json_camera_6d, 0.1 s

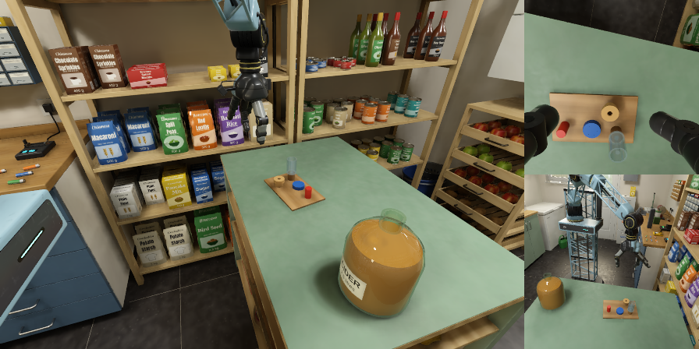R -32 -143 800, 1 85 53, -44 -47 77, 84, tips 0 -61 176, 30 125 157, 0 46 178, -30 125 157. Camera 550, -3 -86 -52
{"arm": {"position": [-0.032, -0.143, 0.800], "rotation": [-0.899, 0.242, -0.365, -0.438, -0.468, 0.767], "gripper": 0.084, "thumb": [0.000, -0.061, 0.176], "index": [0.030, 0.125, 0.157], "middle": [0.000, 0.046, 0.178], "ring": [-0.030, 0.125, 0.157]}}

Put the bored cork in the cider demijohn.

{"arm": {"position": [-0.001, -0.119, 0.836], "rotation": [-0.878, 0.272, -0.393, -0.477, -0.467, 0.744], "gripper": 0.073, "thumb": [0.000, -0.052, 0.176], "index": [0.030, 0.125, 0.157], "middle": [0.000, 0.041, 0.178], "ring": [-0.030, 0.125, 0.157]}}
